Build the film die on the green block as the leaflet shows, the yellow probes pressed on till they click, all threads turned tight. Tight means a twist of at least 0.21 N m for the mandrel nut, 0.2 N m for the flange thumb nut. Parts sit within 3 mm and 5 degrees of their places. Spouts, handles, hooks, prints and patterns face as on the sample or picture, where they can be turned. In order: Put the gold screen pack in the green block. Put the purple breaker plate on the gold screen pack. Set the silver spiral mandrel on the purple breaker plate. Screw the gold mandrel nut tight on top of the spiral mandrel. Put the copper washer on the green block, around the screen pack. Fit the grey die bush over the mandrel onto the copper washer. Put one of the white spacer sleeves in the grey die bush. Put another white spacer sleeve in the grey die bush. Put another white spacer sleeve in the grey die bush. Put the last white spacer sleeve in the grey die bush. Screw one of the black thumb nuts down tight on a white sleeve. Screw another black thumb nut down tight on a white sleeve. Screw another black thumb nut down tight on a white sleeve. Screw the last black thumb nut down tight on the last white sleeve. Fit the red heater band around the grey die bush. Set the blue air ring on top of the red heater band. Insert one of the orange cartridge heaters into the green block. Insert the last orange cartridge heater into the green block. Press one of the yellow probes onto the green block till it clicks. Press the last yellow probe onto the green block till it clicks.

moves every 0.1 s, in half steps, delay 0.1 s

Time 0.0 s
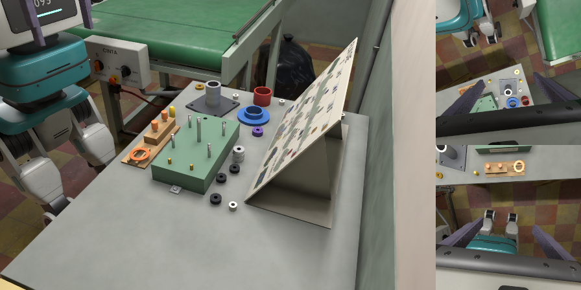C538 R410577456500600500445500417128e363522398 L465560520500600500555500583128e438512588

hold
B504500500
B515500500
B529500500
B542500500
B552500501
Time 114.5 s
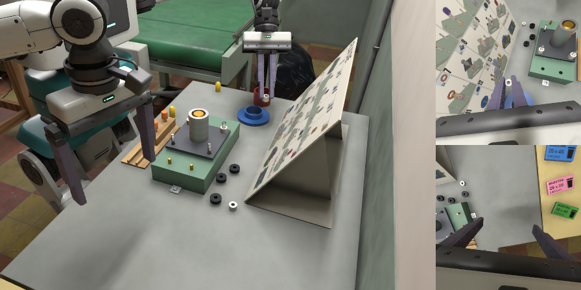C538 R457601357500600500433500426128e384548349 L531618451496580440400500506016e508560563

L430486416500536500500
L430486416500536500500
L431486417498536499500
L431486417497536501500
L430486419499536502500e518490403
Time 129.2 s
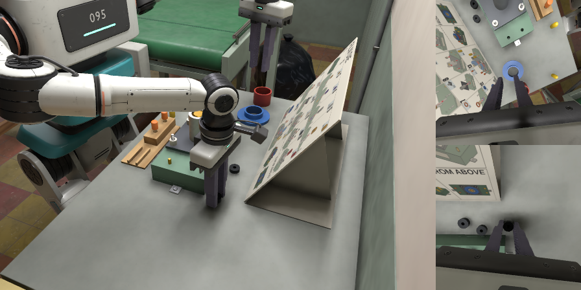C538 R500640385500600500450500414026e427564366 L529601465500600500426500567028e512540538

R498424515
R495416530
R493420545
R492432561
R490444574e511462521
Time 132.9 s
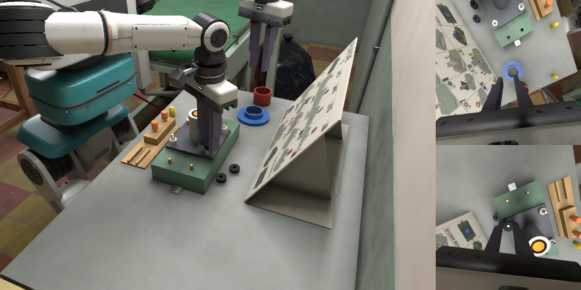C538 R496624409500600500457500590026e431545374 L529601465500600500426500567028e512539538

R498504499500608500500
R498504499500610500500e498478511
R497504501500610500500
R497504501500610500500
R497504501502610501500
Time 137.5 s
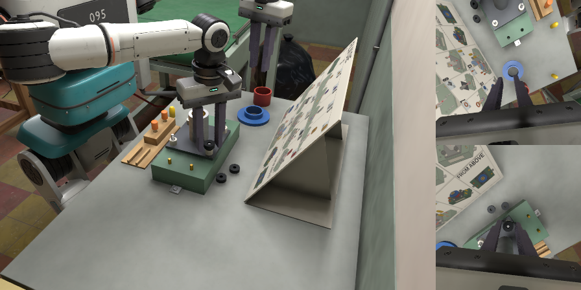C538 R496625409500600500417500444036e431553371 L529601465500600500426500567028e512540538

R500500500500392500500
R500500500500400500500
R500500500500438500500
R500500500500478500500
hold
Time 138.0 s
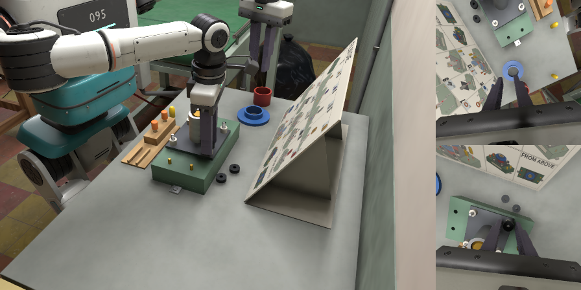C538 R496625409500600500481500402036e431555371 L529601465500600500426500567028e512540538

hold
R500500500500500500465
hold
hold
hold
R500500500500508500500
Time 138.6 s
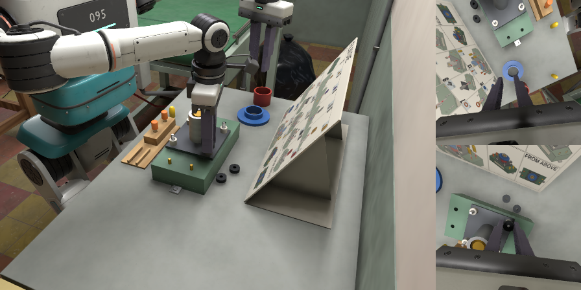C538 R496625409500600500482500402026e431555371 L529601465500600500426500567028e512540538

R500500500500546500500
R500500500500586500500
R500500500500604500500e500484504
R500500500500606500500
R500500500500606500500
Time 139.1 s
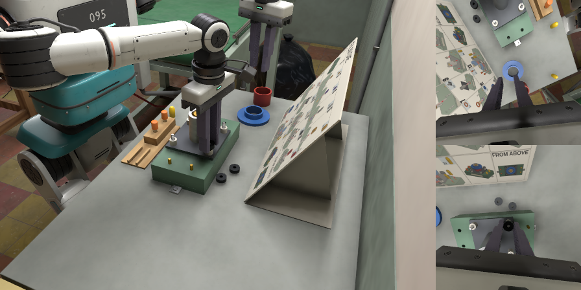C538 R496625409500600500427500431026e431552371 L529601465500600500426500567028e512540538

R500500500500608500500
R498500499499608502500
R498500499499608502500e500482507
R498500499500608500500
R498500499500608500500
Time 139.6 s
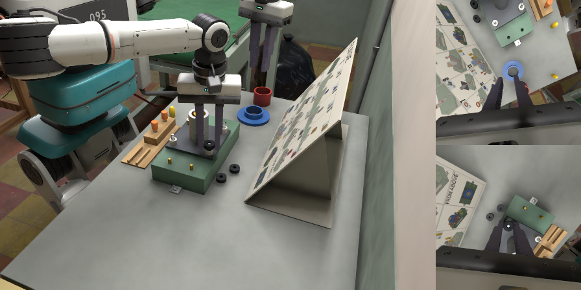C538 R496625409500600500403500525026e431549373 L529601465500600500426500567028e512540538

R498500499500608500500
R498500499500606500500
R498500499500606500500e501478510
R498500499502608501500
R498500499502608501500
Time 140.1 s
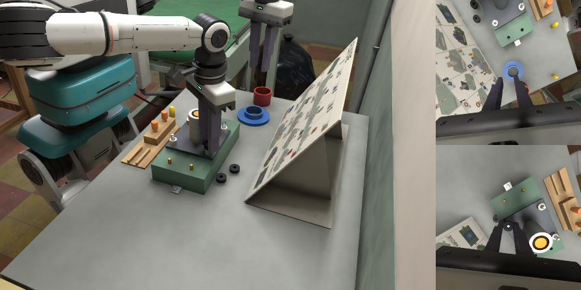C538 R496625409500600500479500598026e430544374 L529601465500600500426500567028e512540538

R497500501499608502500
R497500501499608502500
R497500501500608500500
R497500501500606500500
R497500501502606501500e500476514
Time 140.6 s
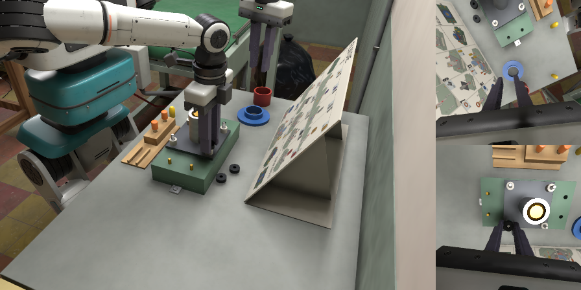C538 R496625409500600500564500577026e430540377 L529601465499600500426500567028e512540538

R499500502502608501500
R499500502500608500500
R499500502500608500500
R499500502500608500500
R499500502502606501500
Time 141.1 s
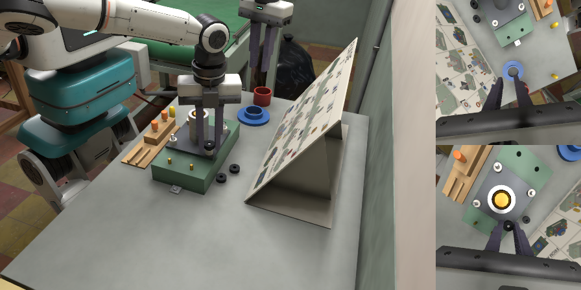C538 R496625409500600500599500486026e430533381 L529601465500600500426500567028e512539538

R499500502502598501500
R499500502500562500500
R499500502499524502500
hold
hold
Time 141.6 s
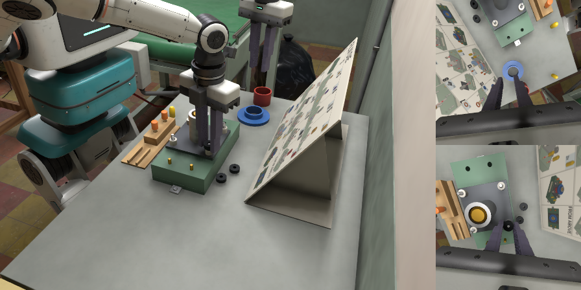C538 R496625409500600500575500434026e430531384 L529601465500600500426500567028e512539538

R500500500500498500510
R500500500500498500509
hold
hold
R500500500500492500500
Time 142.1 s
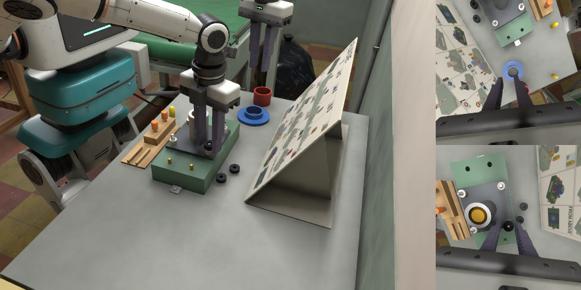C538 R496625409500600500575500434036e430531384 L529601465500600500426500567028e512539538

R500500500500456500500
R500500500500416500500
R500500500500398500500
R501500498500394500500
R501500498500394500500
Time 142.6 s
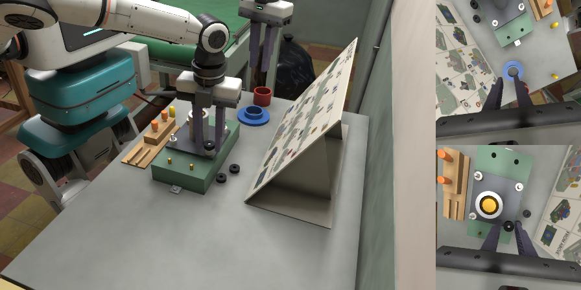C538 R496625409500600500600500491035e430536380 L529601465500600500426500567028e512539538

R500500500500394500500e500518488
R500500500500394500500
R500500500500394500500
R500502500500394500500
R500500500500394500500
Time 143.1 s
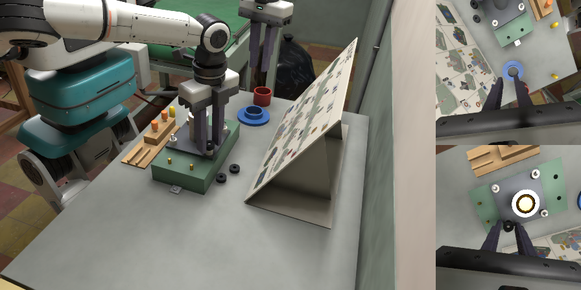C538 R496625409500600500562500579035e431541376 L529601465500600500426500567028e512540538

R500500500500394500500
R500500500500394500500e500514493
R500500500500394500500
R500500500500394500500
R500502500502394501500
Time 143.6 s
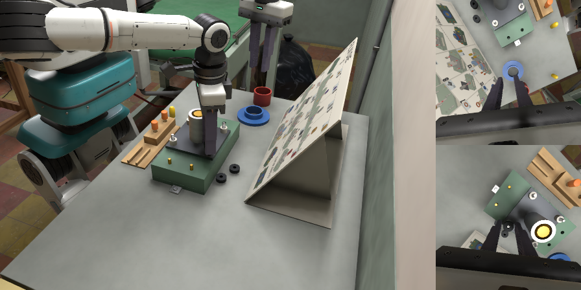C538 R496625409500600500468500595035e431546374 L529601465500600500426500567028e512540538

R500500500500394500500
R500500500500394500500e500510496
R500500500500394500500
R500500500500394500500
R500500500500394500500
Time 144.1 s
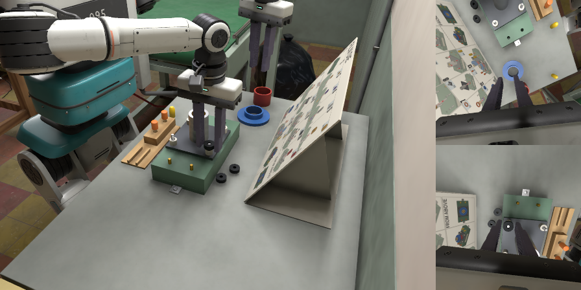C538 R496625409500600500403500524035e431550372 L529601465500600500426500567028e512540538

R500500500500394500500
R500500500500394500500
R500500500500394500500e501508498
R500500500500394500500
R500502500500394500500
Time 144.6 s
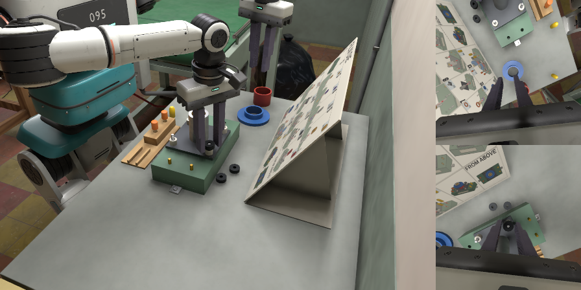C538 R496625409500600500427500432035e431553371 L529601465500600500426500567028e512540538

R500502500500402500500
R500500500500438500500
hold
hold
hold
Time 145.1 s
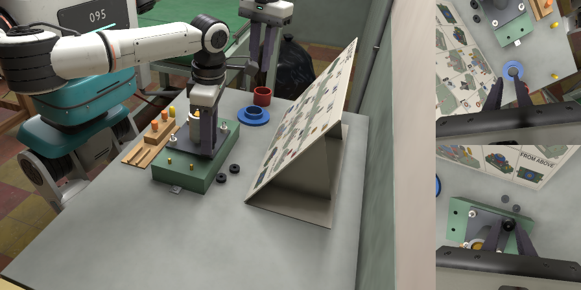C538 R496625409500600500476500403035e431555371 L529601465500600500426500567028e512540538

R500500500500500500465
hold
hold
hold
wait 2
R500500500500524500500
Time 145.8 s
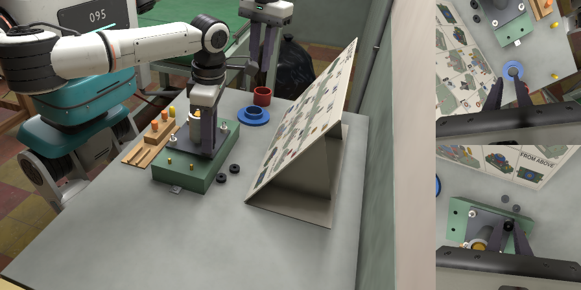C538 R496625409500600500476500403024e431555371 L529601465500600500426500567028e512540538

R500500500500566500500
R500500500500596500500e501484506
R500500500499606502500
R500500500499606502500
R500500500500606500500
